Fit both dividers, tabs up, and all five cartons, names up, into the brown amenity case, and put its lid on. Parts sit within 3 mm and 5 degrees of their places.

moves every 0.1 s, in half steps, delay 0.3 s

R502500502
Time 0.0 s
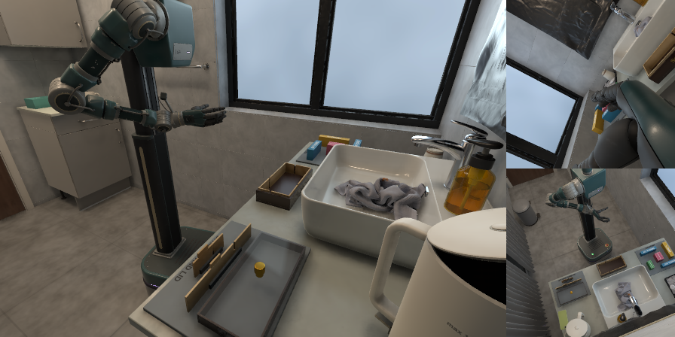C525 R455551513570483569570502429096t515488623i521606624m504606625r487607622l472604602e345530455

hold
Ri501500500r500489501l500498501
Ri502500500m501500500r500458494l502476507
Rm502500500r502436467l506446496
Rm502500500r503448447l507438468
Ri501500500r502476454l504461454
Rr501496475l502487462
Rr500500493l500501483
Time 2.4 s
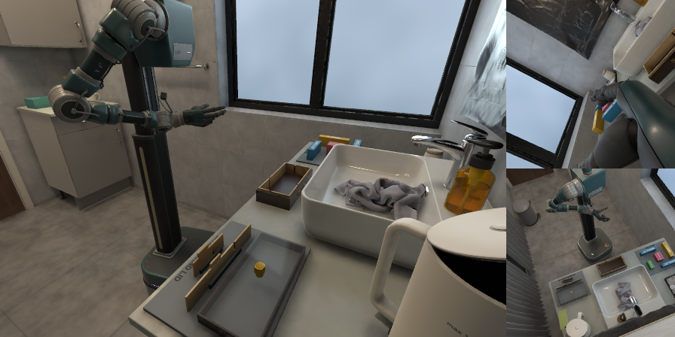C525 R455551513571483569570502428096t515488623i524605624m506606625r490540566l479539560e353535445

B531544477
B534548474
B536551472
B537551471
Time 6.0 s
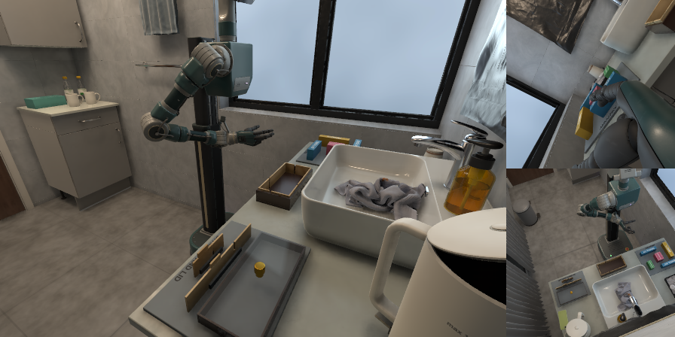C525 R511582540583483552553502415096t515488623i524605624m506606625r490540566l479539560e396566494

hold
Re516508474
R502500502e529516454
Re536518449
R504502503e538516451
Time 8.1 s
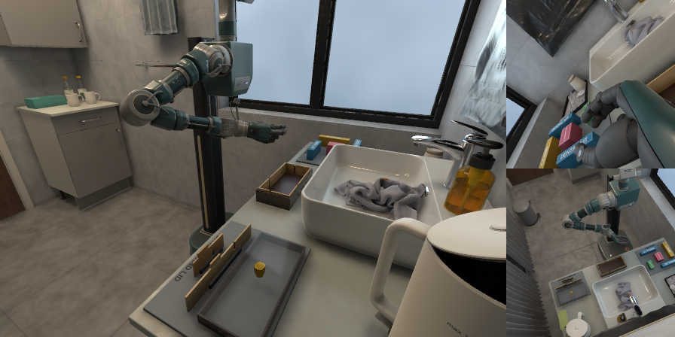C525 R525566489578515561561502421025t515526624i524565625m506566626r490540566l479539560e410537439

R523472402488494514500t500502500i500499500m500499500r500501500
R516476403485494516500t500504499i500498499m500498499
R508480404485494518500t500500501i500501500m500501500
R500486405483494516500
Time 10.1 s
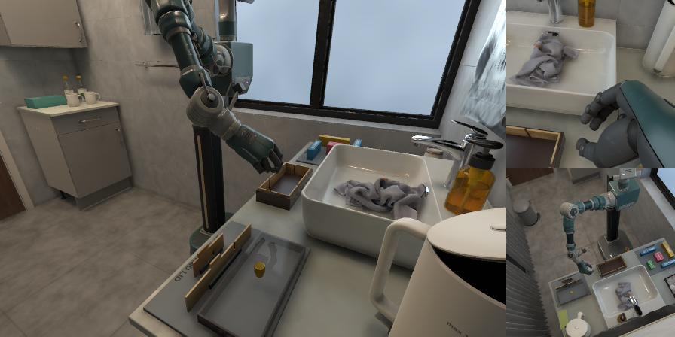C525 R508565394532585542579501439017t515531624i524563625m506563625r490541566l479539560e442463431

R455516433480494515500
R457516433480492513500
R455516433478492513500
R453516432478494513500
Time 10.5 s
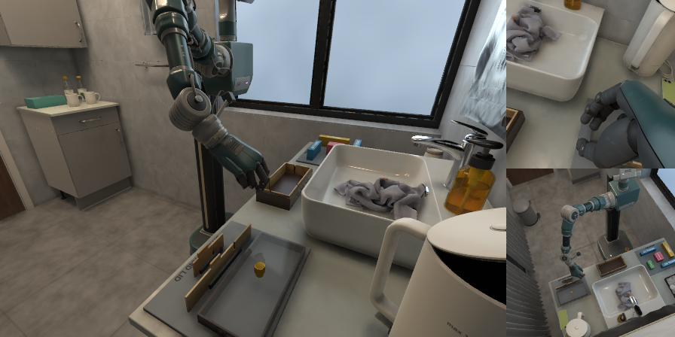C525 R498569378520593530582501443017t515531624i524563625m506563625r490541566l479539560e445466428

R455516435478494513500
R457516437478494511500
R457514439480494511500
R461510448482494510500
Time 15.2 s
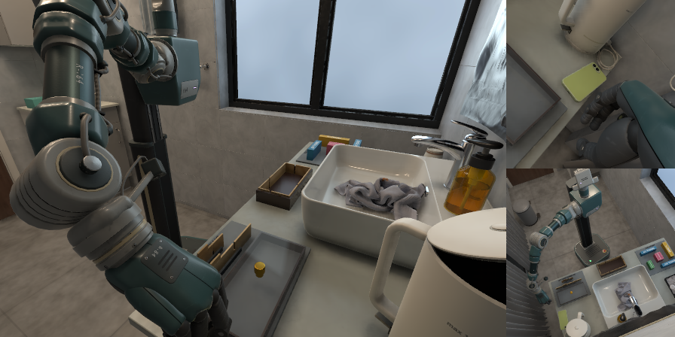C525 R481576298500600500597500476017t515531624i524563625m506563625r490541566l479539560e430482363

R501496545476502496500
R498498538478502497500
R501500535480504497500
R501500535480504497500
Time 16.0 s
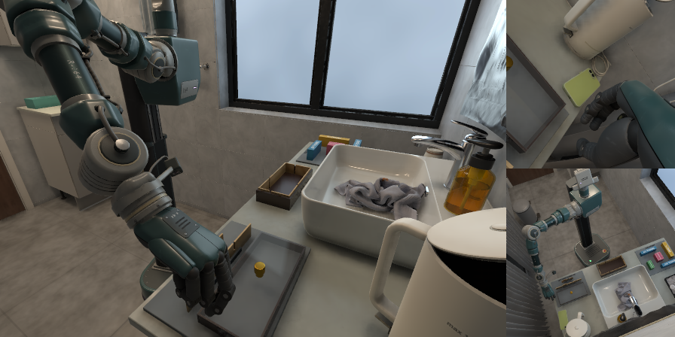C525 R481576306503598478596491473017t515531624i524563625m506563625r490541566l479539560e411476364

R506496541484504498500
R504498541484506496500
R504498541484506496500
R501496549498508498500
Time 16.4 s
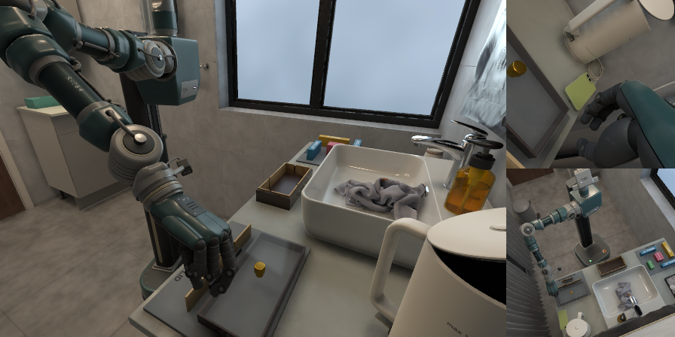C525 R480577313504594465595486472017t515531624i524563625m506563625r490541566l479539560e396485364

R498496564530510502500
R499498577552512506500e523450506
R499502575556514502500
R501510559548512501500
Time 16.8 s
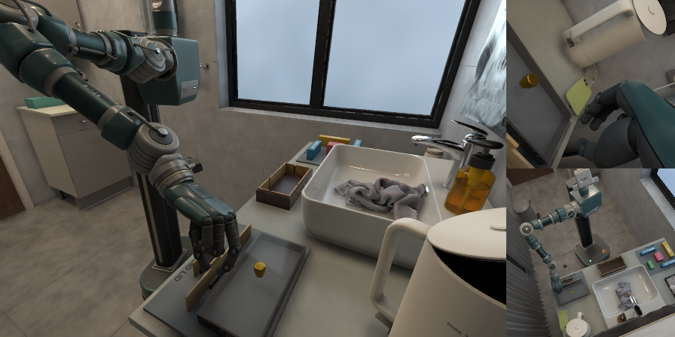C525 R481577321504589456593480469017t515531624i524563625m506563625r490541566l479539560e392488364

R500516538533508499500
R499518520516506498500
R497510510
R497502506502500500500
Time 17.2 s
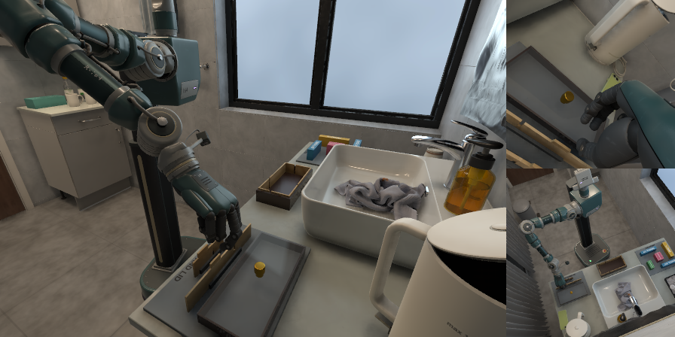C525 R481578339500600492590497456017t515531624i524563625m506563625r490541566l479539560e397478366

hold
hold
hold
hold
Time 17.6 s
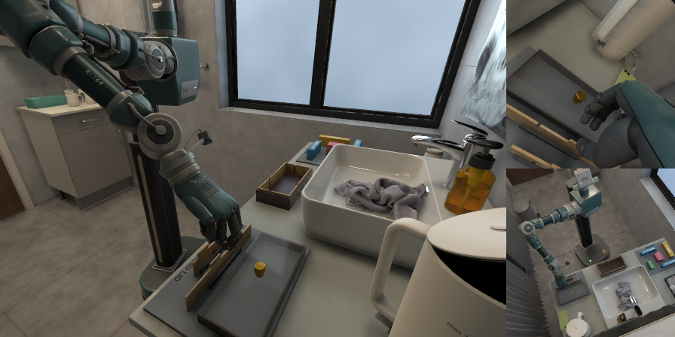C525 R482580342500600500589500454017t515531624i524563625m506563625r490541566l479539560e399479365

hold
R498500502
hold
R497500504
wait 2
R488510496500502500500t500501500i500499500m500499500
R481522491500504500500t500502500i500499500l500500499
R485532494t501509498i499497499m500496499r500500498l500500498
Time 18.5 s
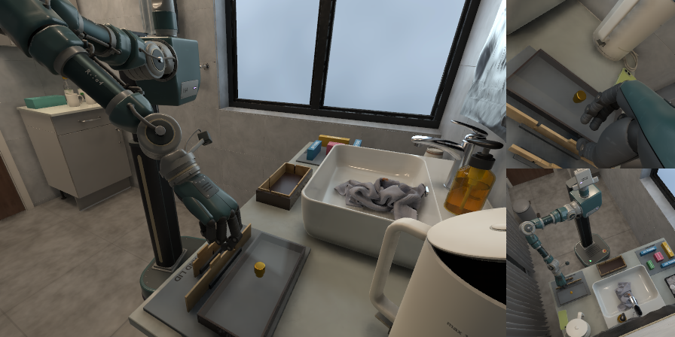C525 R482581341500600500589500454017t515531624i524563625m506563625r490541566l479539560e399478365

R492536499t500501500i500501500m501500500r500499500l501500500
R498534502t500506498i500497499m500497499r500500499l501500499
R499526504t499496501i501501501m500501501r500500501l500500501
R499514504t500501500i500501500m500499500
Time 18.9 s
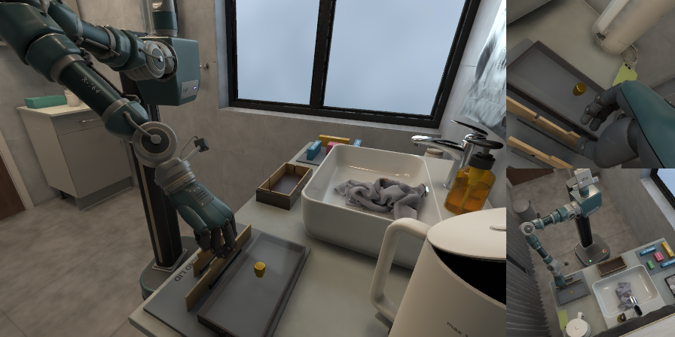C525 R479585340500600500588500452014t515533624i523562625m506562625r490541566l478539559e398482364

Rt500505499i499499500m500497499r500500498l500501498
Rt500497501i500500501m500501500r500500501l501500500
Rr500500501
Rm500503501l500500501
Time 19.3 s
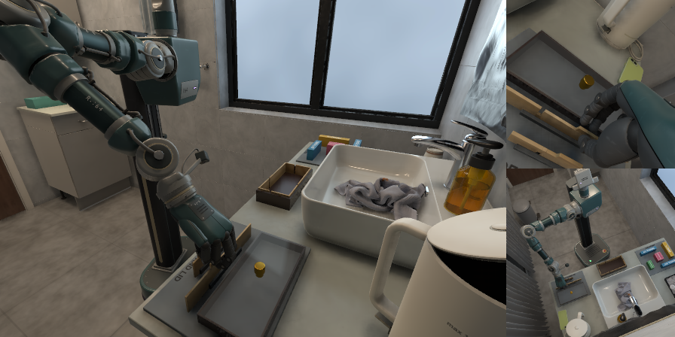C525 R479591340500600500588500452012t515534623i524562625m506561625r490540566l478539559e398488363

Rl500500501
hold
Rt500503500i500496499m500498500
Rt500505500i500493499m500496500
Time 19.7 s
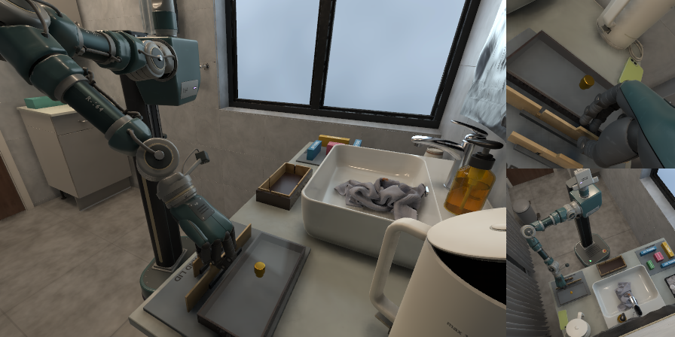C525 R479591340500600500588500452014t515532624i524562626m506561625r490540566l479539559e398488363

Rt500505500i500494500m500495500
Rt500505500i500495500m500495500
Rt500505500i500495500m500495500
Ri500495500m500495500
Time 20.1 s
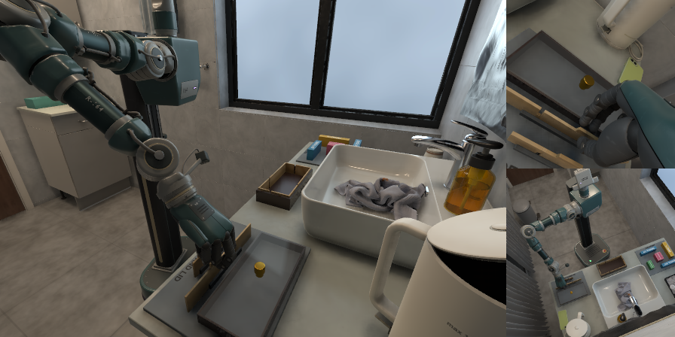C525 R479591340500600500588500452010t515534624i524558625m506560625r490540567l479539560e398488363

Rt500499500i500499500m500495500
Rt500505498i499498499m500499499r500500499l500500499
Rt501510496i498496498m500498498r500500497l500500498
Rt501515495i498495498m500498498l501500497
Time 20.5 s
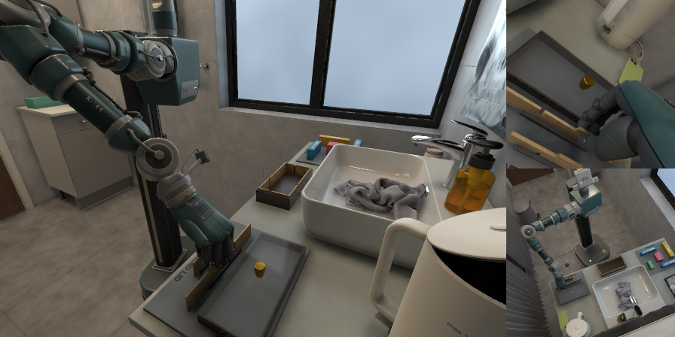C525 R479591340500600500588500452002t515538625i524554626m506555625r490540567l479539560e398488363

Rt501513496m499496498r500500497
Ri499494497r500500497l501501497
Rt501511496i499493497r500500497
Rr500500497l500500498
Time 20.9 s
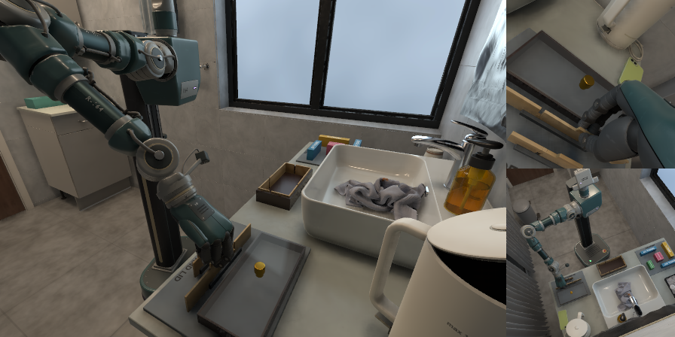C525 R479591340500600500588500452000t515539624i523554626m507554625r490540564l479539558e398488363

Rr500500497l500500498
Rr500498499
Ri499494498r500498499
hold
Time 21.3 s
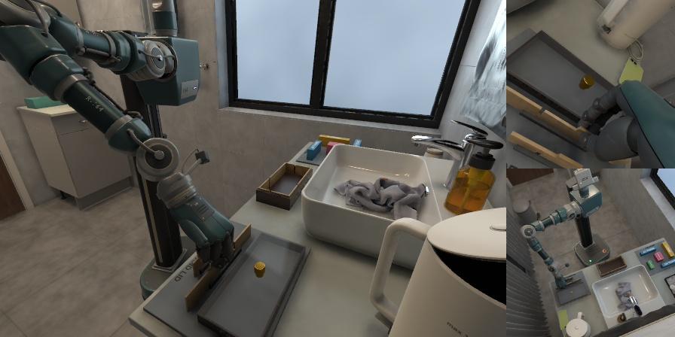C525 R479591340500600500588500452000t515539624i524554625m506554625r490540560l479540554e398488363

hold
Ri498494498
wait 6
Re494510499
hold
Re488516500
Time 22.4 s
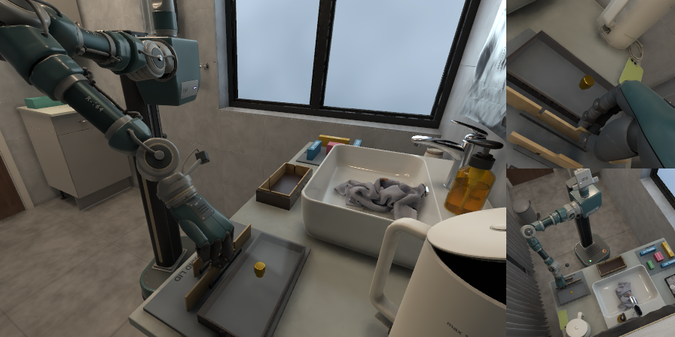C525 R479591340500600500588500452000t515539624i524554626m506554625r491538559l479540553e398488363

hold
R501494504e490512501
R499480504
R499462504
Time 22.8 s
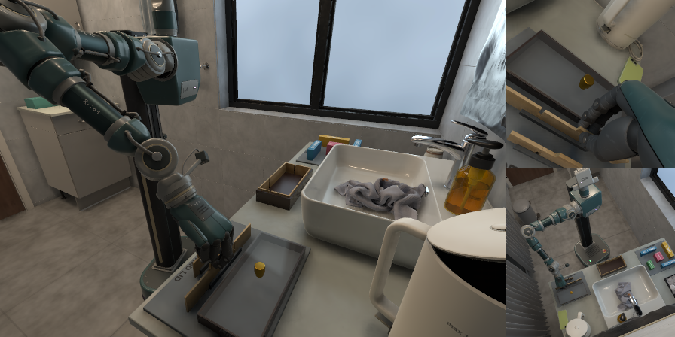C525 R479591340500600500588500452000t515539624i524554626m506554625r491538559l479540553e396490363

R499438506498496500500
R502418514500490500500
R508410527500478500500
R518414543500466500500e495446519
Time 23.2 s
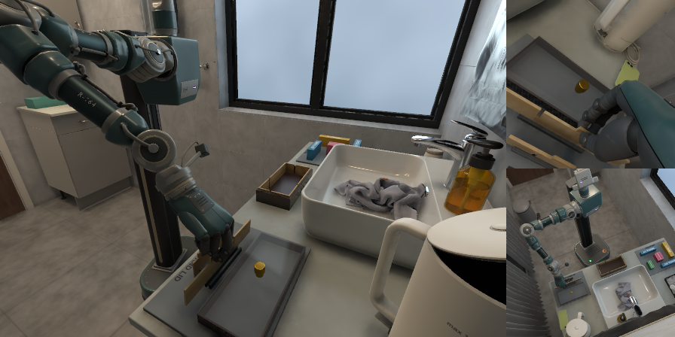C525 R479585340500600500588500452000t515539624i524554626m506554625r491538559l479540553e394489364

R527430561500452500500e482492510
R531448573502440500500
R535468578502434498500
R537482580502432498500
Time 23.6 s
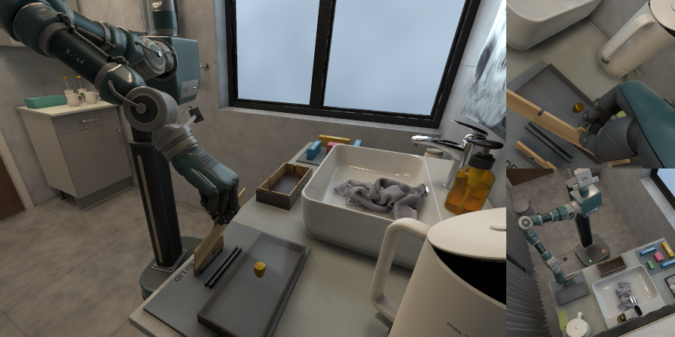C525 R482567346500600499595500470000t515539624i524554626m506554625r491538559l479540553e392475368

R537492580500434500500
R535496578500434500500
R535498578500434498500
R533498578502436498500
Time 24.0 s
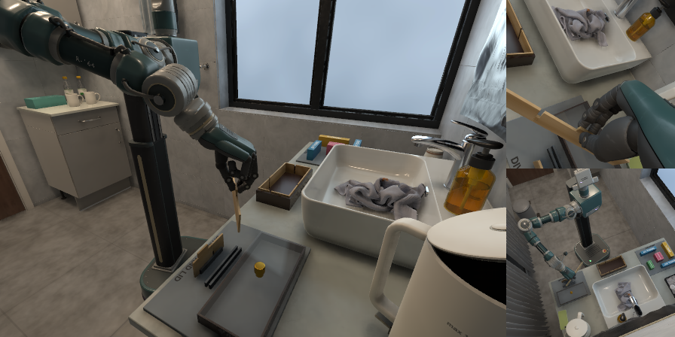C525 R489561362500600500598500518000t515539624i524554626m506554625r491538559l479540553e390484366

R533498578500436500500
R533498576500436500500
R533498576500436500500
R533498576500436500500
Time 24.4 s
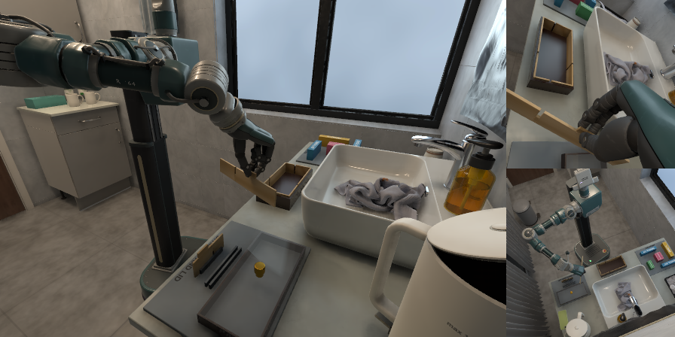C525 R497561379500600500578500562000t515539624i524554626m506554625r491538559l479540553e398500361

R533498578500436500500
R533498578500436500500
R533498578500436500500
R533498576500436500500
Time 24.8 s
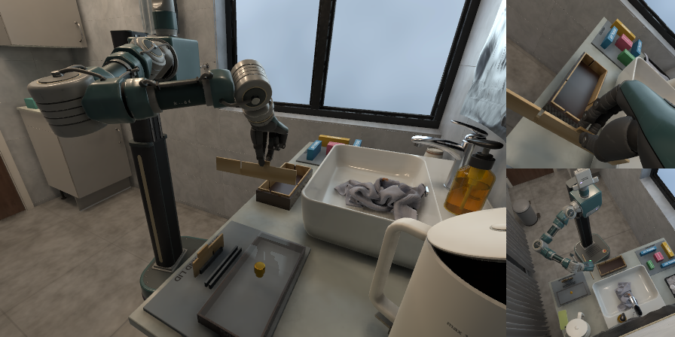C525 R505561395500600500540500592000t515539624i524554626m506554625r491538559l479540553e417520361

R531498577498436500500
R531498577498438500500
R531498577500438500500e598498549
R531502575500436500500e594472546
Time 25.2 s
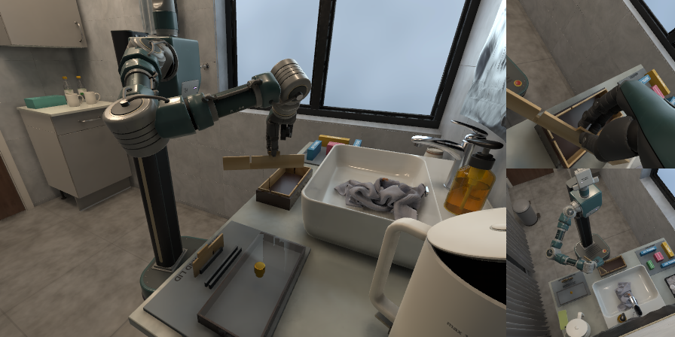C525 R513561411500600500492500600000t515539624i524554626m506554625r491538559l479540553e441532368

R531506573500438500500e586458545
R530512571500442500500e582452549
R526524569500444498500e575460554
R525536562500448498500e566470558
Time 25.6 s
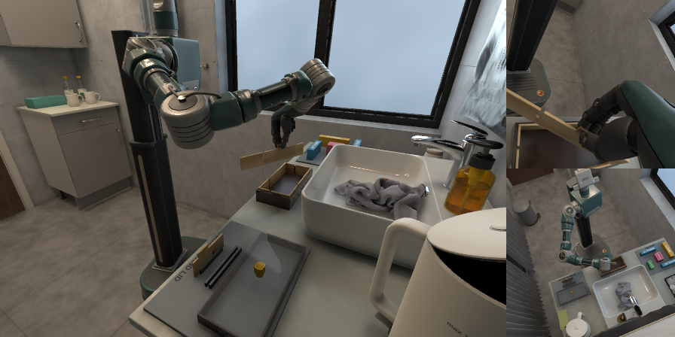C525 R520562428500600500446500584000t515539624i524554626m506554625r491538559l479540553e463531378

R519550549500460500500e551480552
R513556536500472500500e534494542
R505550521500484498500e518510527
R501538510500492498500e506514515
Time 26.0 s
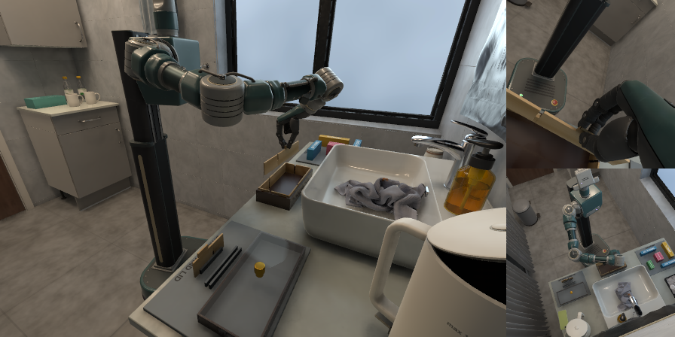C525 R526567440500600500420500560000t515539624i524554626m506554625r491538559l479540553e479523390

R497522504
hold
R500498502
hold
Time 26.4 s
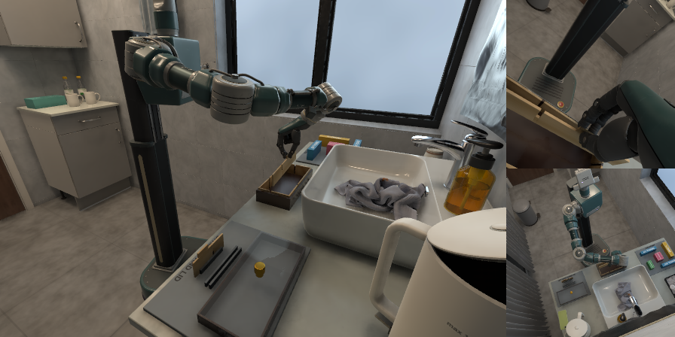C525 R528578445500600500412500547000t515539624i524554626m506554625r491538559l479540553e484523396

hold
R498500500501502504500
R500502498501504506500
R500502498501504508500
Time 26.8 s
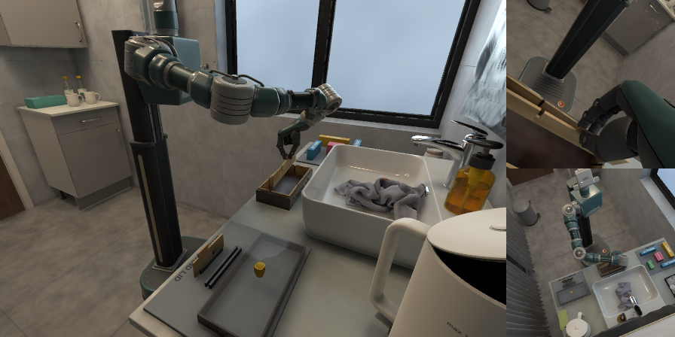C525 R528579445501600500412501547000t515539624i524554626m506554625r491538559l479540553e484524397

R500502498501504508500
R500504498501504506500
R498506500499502504500
R498508502500500502500
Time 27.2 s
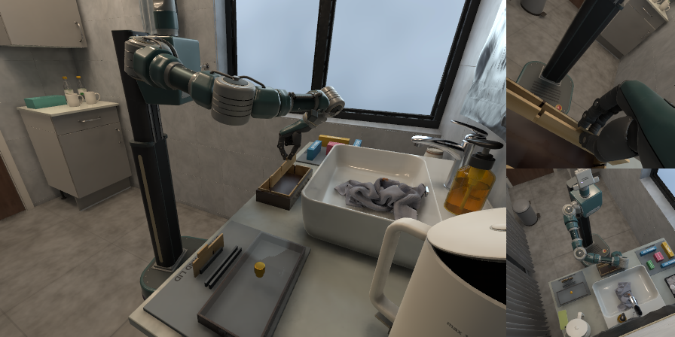C525 R529579444496600501413496549000t515539624i524554626m506554625r491538559l479540553e485524398

R498510502
R498506502
hold
hold
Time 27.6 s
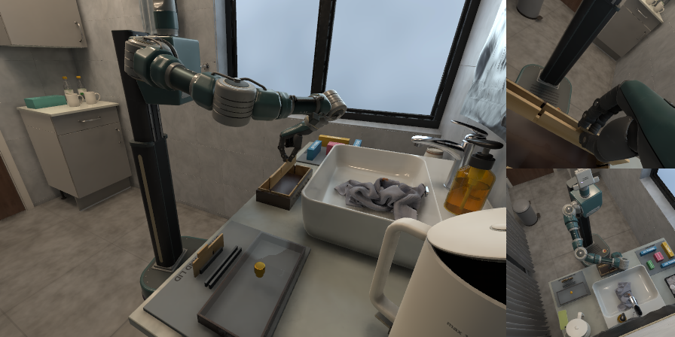C525 R529580444493600501414493550000t515539624i524554626m506554625r491538559l479540553e485525399

R500502502
R500506502
R497508504
R498508502
R498508502
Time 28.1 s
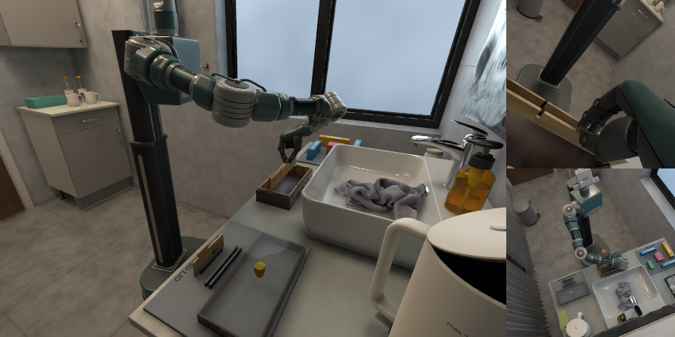C525 R529582444493600501414493550000t515539624i524554626m506554625r491538559l479540553e485526399

R498508502
R498508502
hold
hold
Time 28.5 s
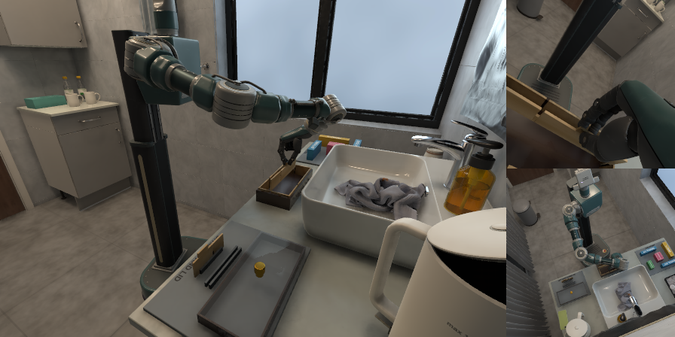C525 R529584444493600501414493550000t515539624i524554626m506554625r491538559l479540553e485527399

hold
R498494502502500500500
R498490502504500499500
R500488502507502497500
R498488502507502497500
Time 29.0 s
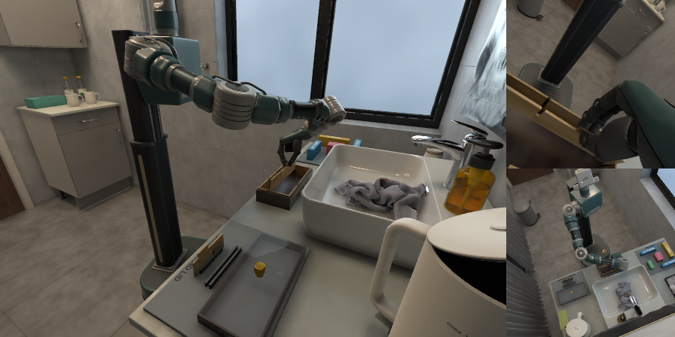C525 R529585443493600501414493550000t515539624i524554626m506554625r491538559l479540553e485527400

R498490502507500497500
R498490502507500497500
hold
hold
